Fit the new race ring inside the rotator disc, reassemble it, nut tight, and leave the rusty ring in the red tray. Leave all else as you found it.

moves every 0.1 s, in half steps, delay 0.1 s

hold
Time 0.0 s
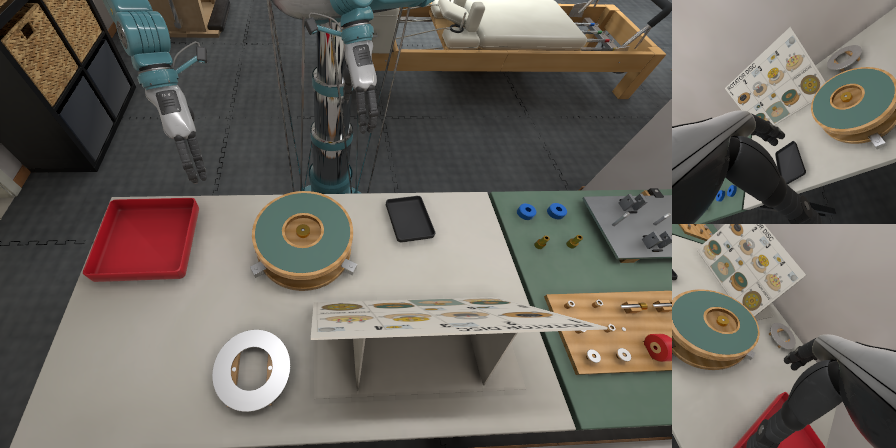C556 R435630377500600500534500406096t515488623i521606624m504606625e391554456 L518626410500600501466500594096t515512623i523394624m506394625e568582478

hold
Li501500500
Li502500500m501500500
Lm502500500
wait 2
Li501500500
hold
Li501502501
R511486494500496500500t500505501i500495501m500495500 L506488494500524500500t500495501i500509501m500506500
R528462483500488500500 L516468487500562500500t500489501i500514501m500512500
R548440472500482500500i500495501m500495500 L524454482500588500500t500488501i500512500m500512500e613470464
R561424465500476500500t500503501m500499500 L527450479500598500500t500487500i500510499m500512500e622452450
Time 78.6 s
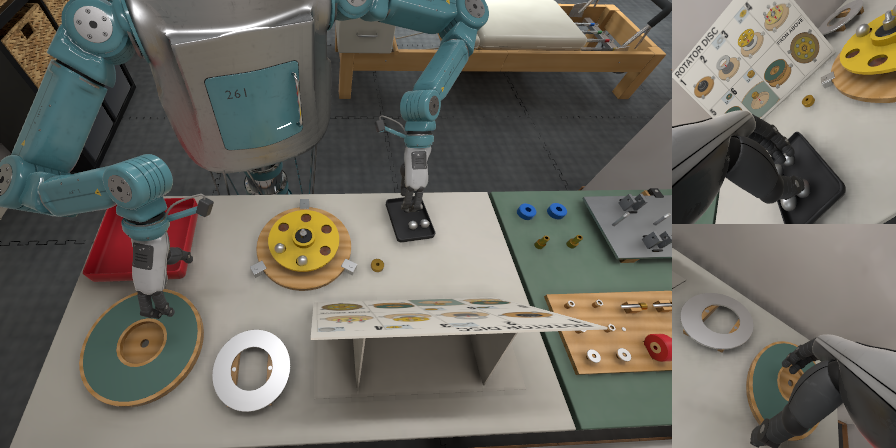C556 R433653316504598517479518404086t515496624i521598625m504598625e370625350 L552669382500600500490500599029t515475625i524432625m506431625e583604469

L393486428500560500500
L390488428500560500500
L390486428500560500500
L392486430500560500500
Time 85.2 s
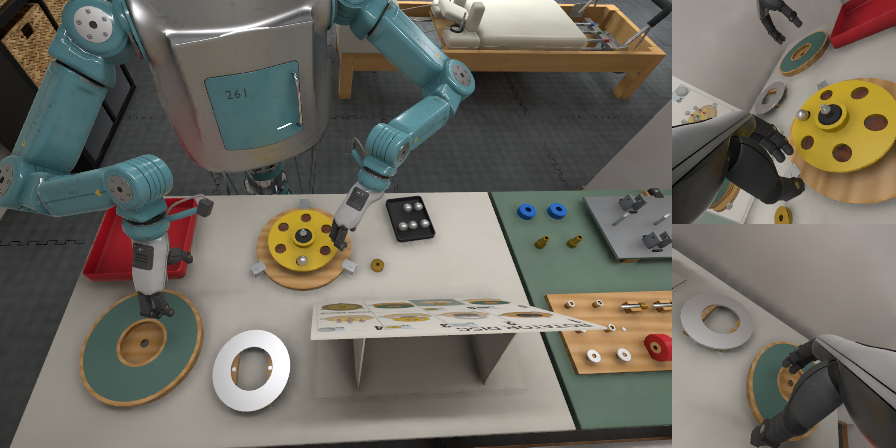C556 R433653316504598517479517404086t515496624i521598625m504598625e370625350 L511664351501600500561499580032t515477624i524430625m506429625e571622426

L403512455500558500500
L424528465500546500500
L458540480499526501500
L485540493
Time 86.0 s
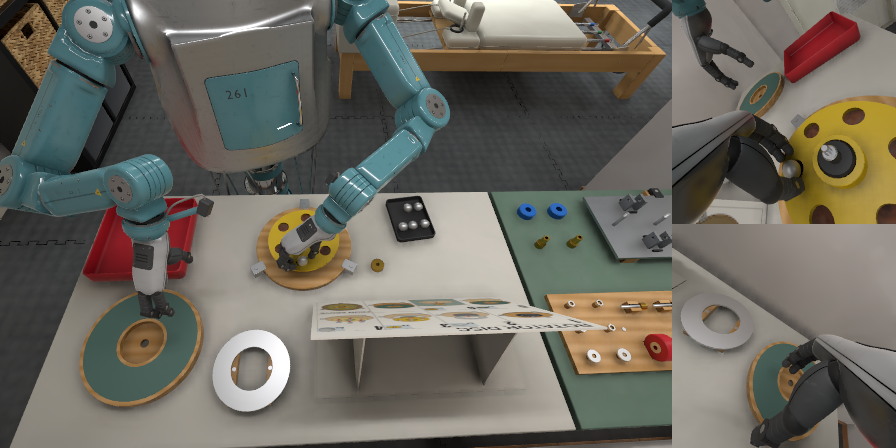C556 R433653316504598517479518404086t515496624i521598625m504598625e370625350 L489672341499600500590501544032t515476624i524429625m506429625e554625406

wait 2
Lt500497500i500503500m500503500
Lt500495500i500505500m500505500
Li500505500
Lt500495500i500505500m500505500
Lt500495500i500505500m500505500
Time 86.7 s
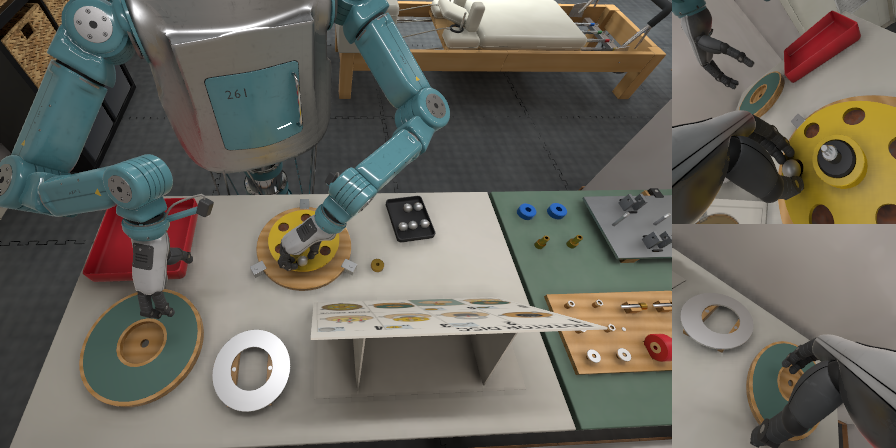C556 R433653316504598517479518404086t515496624i521598625m504598625e370625350 L489672341500600500590500545026t515474624i524434625m506433625e554625406

Lt500495500
Lt500499500i500501500m500501500
Lt501494498i500502499m500501499
Lt501491497i499503498m500503498
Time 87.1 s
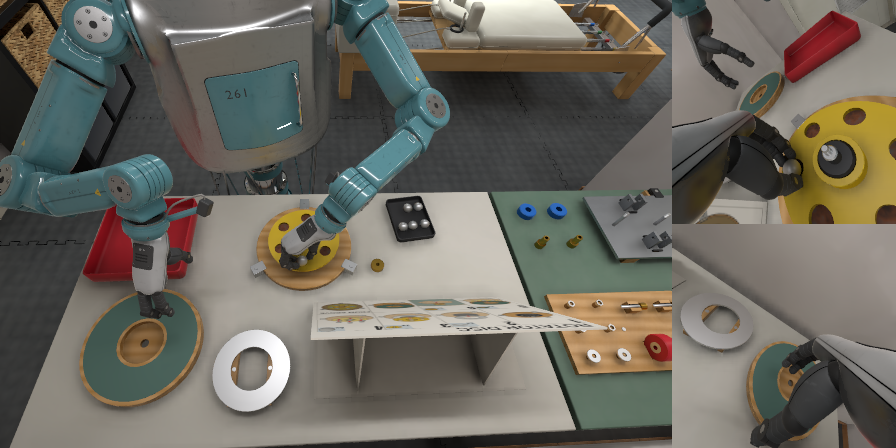C556 R433653316504598517479518404086t515496624i521598625m504598625e370625350 L489672341500600500590500545020t515472625i524437626m506437626e554625406

Lt501489497i499504498m500504498
L503500500500496500500i499505499m500505499
L517500503500470500500m500505499
L531498506500440500500m500505498
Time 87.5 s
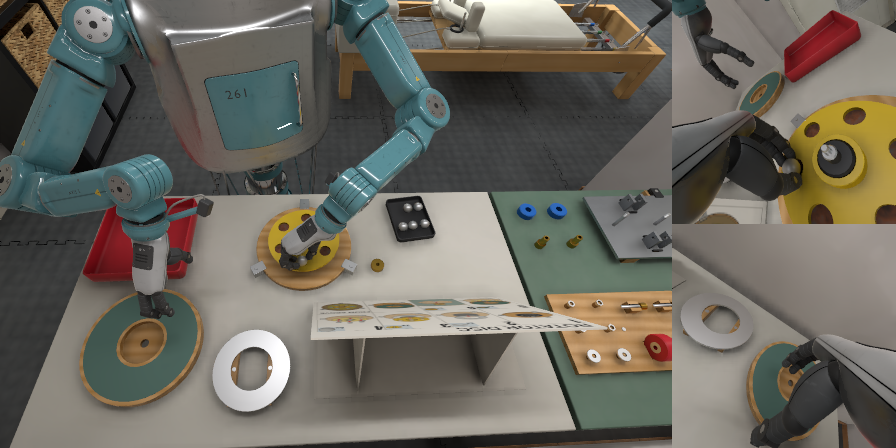C556 R433653316504598517479518404086t515496624i521598625m504598625e370625350 L489672341500600500589500545018t515470624i524437625m506437625e555625407

L537498512500426500500
L535498516499424501500
L532498519499424501500
L531500520500424500500
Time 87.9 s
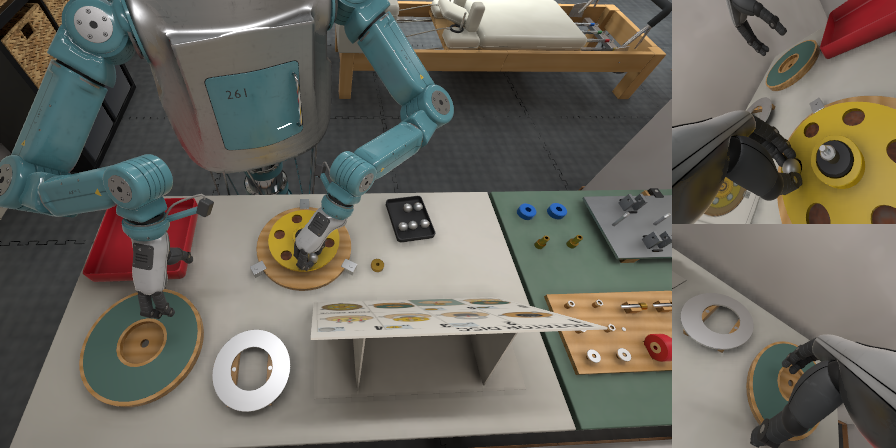C556 R433653316504598517479518404086t515496624i521598625m504598625e370625350 L496672343500600500559500581018t515470624i524438625m507437625e559629415

L528500526500424500500
L525496529500428500500
L521478524500452500500
L522464520500480500500
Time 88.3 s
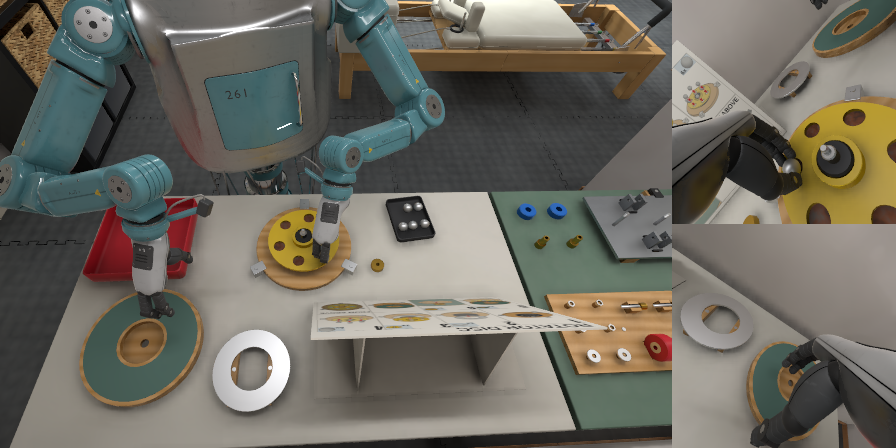C556 R433653316504598517479518404086t515496624i521598625m504598625e370625350 L501672347500600500515500599018t515470624i524438625m507437625e557636422

L544472530501492499500e537480526
L565490546501494499500e553476554
L576502557500492500500
L576506560500492500500
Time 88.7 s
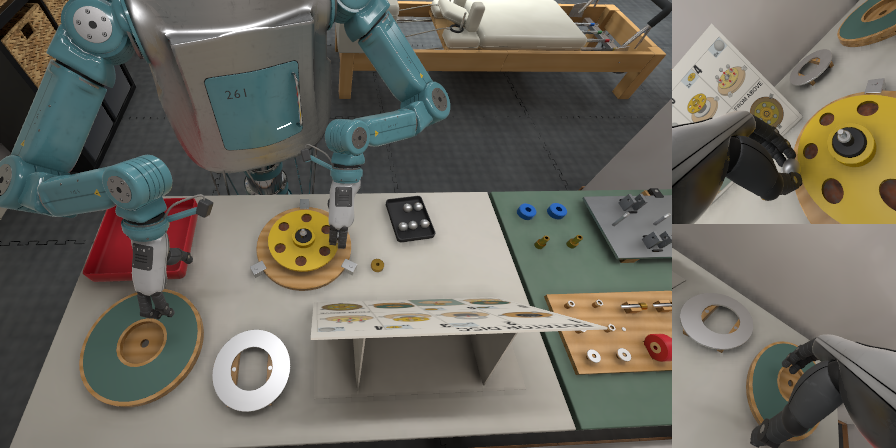C556 R433653316504598517479518404086t515496624i521598625m504598625e370625350 L511667355500600500497500600018t515470624i524438625m507437625e563634429

L577506559501492499500
L579506557501492499500
L577506559501492501500
L577504559501492501500
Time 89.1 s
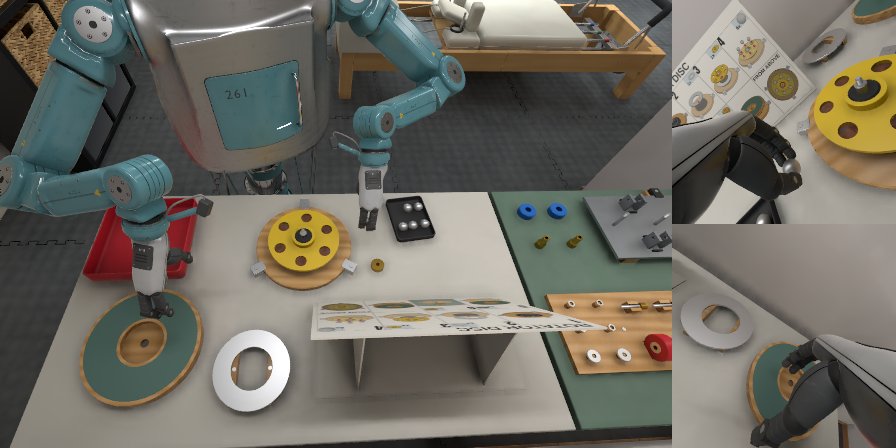C556 R433653316504598517479518404086t515496624i521598625m504598625e370625350 L527668367500600499491501600018t515470624i524438625m507437625e574627447

L577504559500492500500
L574508556501492499500
L559528546501494499500
L541546530500494500500
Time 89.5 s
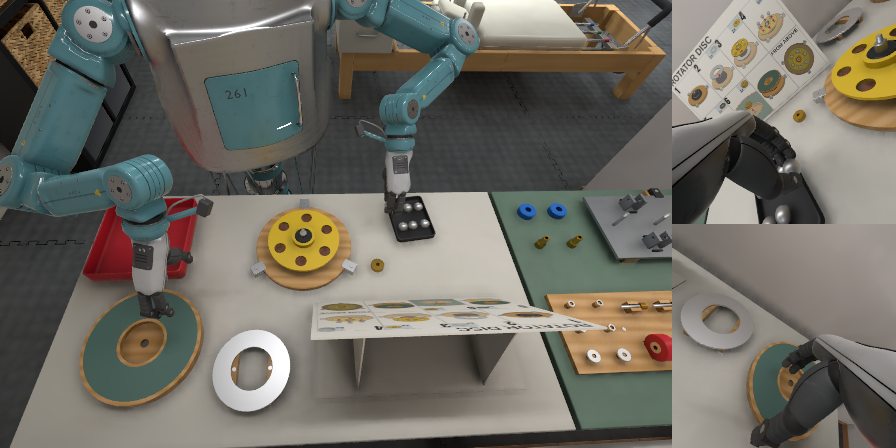C556 R433653316504598517479518404086t515496624i521598625m504598625e370625350 L541669378500600499486500599018t515470624i524438625m507437625e580613464

L521552516
L508546506
L500528500
hold
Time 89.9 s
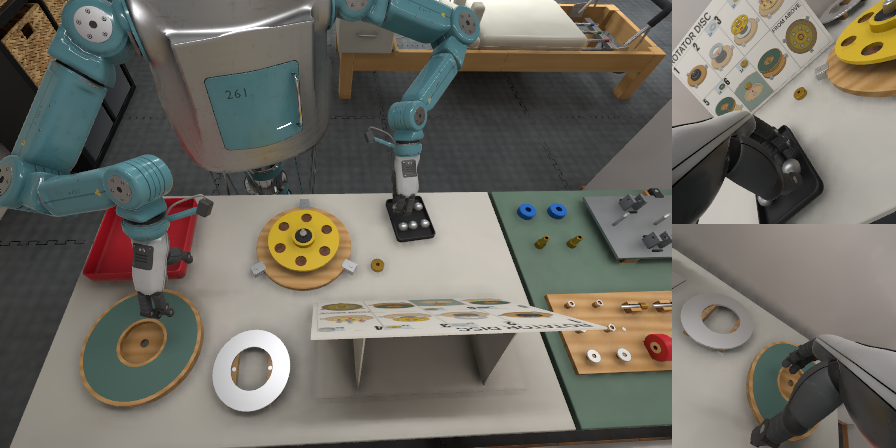C556 R433653316504598517479518404086t515496624i521598625m504598625e370625350 L548679384500600500483500599018t515470624i524438625m507437625e580611469

hold
hold
L500500500500502500500t500496499i500502499m500502499
L500500500500504500500t500499500i500501500m500501500
Lt500501500i500499500m500499500
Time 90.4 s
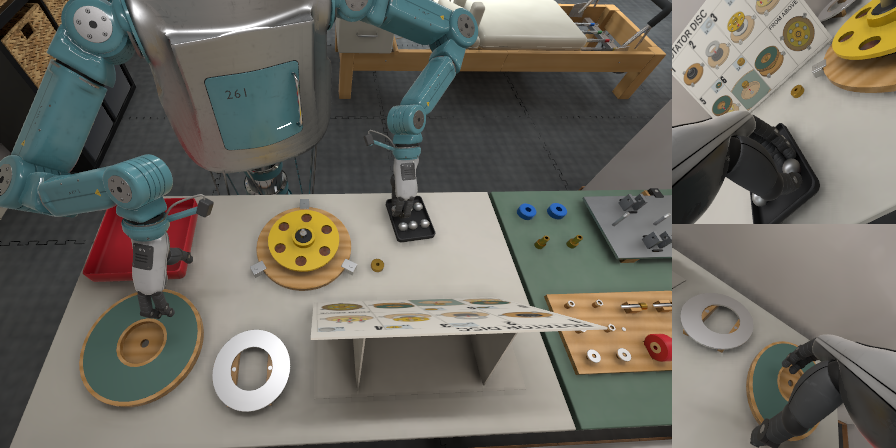C556 R433653316504598517479518404086t515496624i521598625m504598625e370625350 L548680383500600500484500599018t515470624i524438625m507437625e580612469

L500494500t500502500i500498500m500498500
L500474500500498500500t500502500i500497500m500497500
L497450497t500503500i500497500m500497500
L477436488500508500500t500504500i500494500m500495500e510480485
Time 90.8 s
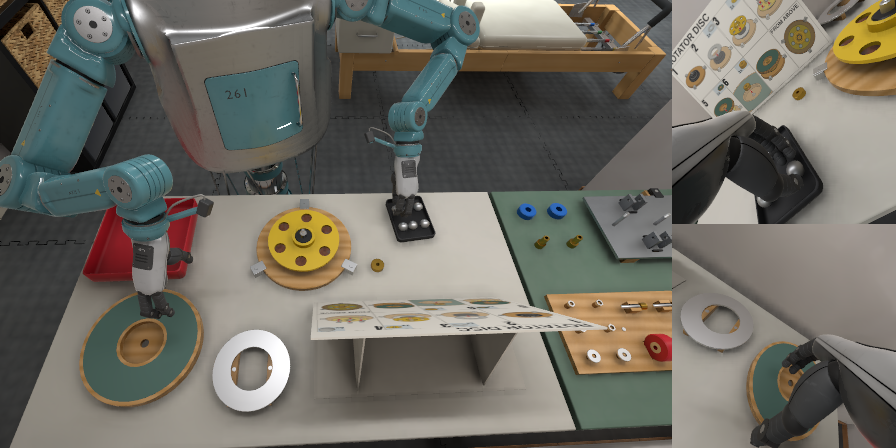C556 R433653316504598517479518404086t515496624i521598625m504598625e370625350 L548676383500600500484500599023t515473624i524435625m507434625e580611469

L451436478500522500500t500504500
L423454464500538500500i500496500m500497500
L400474452500548500500
L390484448501554499500
